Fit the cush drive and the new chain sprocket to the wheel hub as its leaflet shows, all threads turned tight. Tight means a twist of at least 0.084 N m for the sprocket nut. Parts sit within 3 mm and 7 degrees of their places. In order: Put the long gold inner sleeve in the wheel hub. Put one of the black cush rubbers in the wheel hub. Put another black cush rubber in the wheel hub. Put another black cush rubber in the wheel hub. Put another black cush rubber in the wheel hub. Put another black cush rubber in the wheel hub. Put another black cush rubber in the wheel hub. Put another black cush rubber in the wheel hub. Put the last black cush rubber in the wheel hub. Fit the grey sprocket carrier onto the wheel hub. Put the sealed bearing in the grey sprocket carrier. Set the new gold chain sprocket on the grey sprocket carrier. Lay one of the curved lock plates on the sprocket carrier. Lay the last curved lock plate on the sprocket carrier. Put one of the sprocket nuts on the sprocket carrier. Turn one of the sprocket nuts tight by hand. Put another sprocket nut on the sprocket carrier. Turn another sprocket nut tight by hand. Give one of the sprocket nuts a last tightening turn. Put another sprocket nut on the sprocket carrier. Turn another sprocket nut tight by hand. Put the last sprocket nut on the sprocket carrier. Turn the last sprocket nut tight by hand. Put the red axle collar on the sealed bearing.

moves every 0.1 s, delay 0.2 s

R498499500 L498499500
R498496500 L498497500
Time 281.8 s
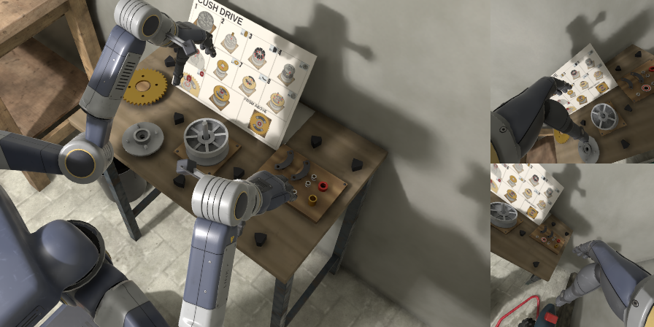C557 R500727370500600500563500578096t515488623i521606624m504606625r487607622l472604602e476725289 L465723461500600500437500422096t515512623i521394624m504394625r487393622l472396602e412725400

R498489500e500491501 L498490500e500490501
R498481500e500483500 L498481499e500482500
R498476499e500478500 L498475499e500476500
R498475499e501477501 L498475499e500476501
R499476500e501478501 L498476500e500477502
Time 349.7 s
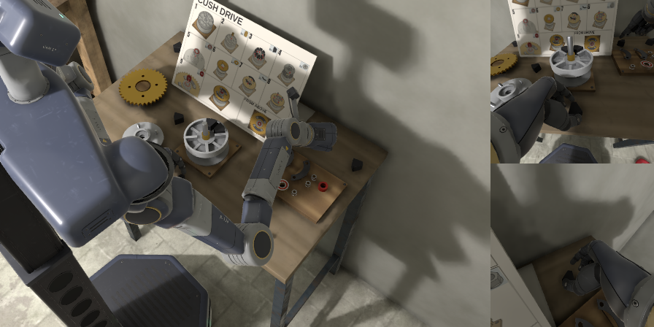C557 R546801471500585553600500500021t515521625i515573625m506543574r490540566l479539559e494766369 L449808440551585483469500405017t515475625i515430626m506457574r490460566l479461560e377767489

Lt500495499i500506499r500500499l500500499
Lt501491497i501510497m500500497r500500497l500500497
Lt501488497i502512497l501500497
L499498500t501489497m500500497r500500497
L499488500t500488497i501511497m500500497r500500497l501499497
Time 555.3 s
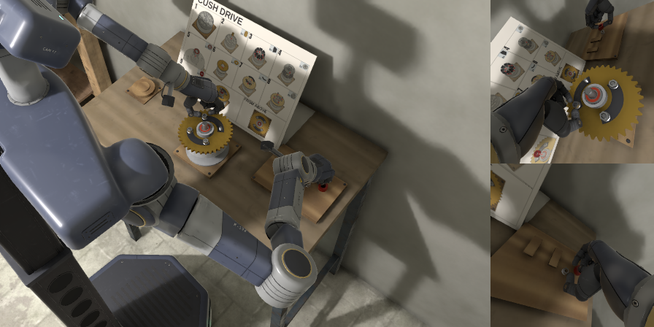C557 R537805434500600501570499571009t518530606i518564608m506543574r490540566l478539559e511733339 L465789480500600500401500489008t519469607i518437608m507457574r490460566l478461559e377715519

L511499474
L518500488
L513499513
L501499527e492485502
L487500522e482489502
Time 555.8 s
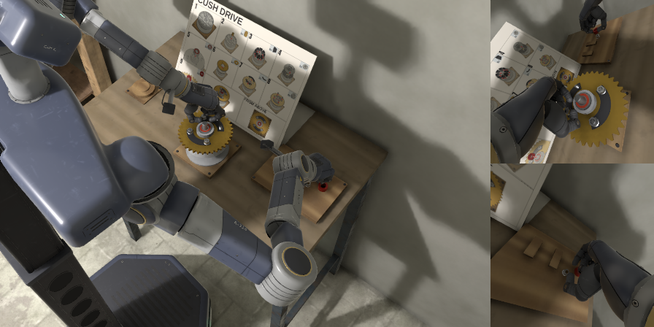C557 R537806435500600501570499571009t518530606i518564608m506543574r490540566l478539559e511733339 L468790474500600500401500489008t517469607i518437608m507457574r490460566l478461559e380719518

L479501512t495498499e479496501
L484501487t497498499
L496499473
L511499475t500500499
L519500486t501500500
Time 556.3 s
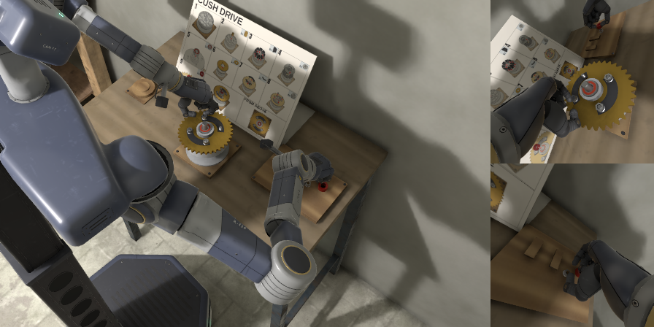C557 R537806436500600500570500572009t518530606i518564608m506543574r490540566l478539559e512734339 L463790479500600501401500488008t517469606i517435609m507457574r490460566l478461559e374716519

L514499512
L501499526e490485503
L486500522e482487502
L478500512
L484500487t496499499
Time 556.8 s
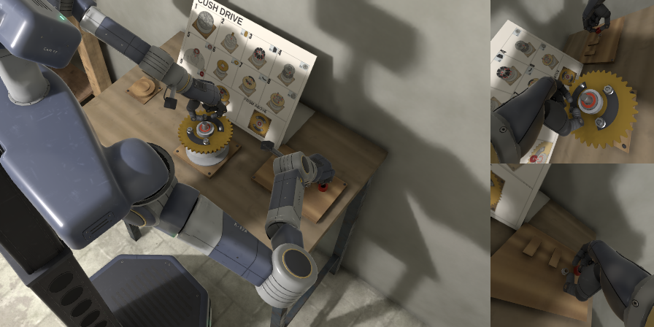C557 R537805434500600501570499571009t518530606i518564608m506543574r490540566l478539559e511733339 L468789478500600499400500490009t524470607i518437608m507457574r490460566l478461559e379717519

L497500473t499500500
L512499474
L519499484
L514499511
L502500526e493486502
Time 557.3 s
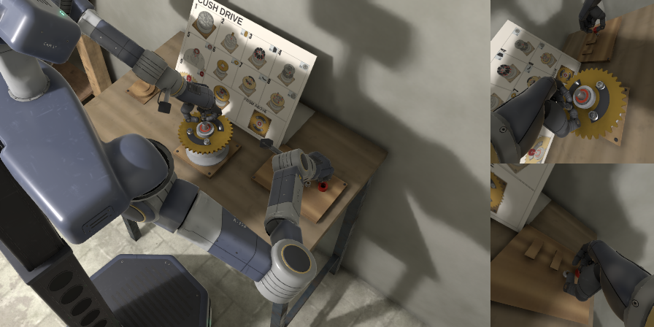C557 R537806435500600500570500571009t518530606i518564608m506543574r490540566l478539559e512734339 L466790474500600500401500489007t517469607i518437608m507457574r490460566l478461559e378720518

L492500521
L489500511
L493501499t497498498
Lt499499499
hold
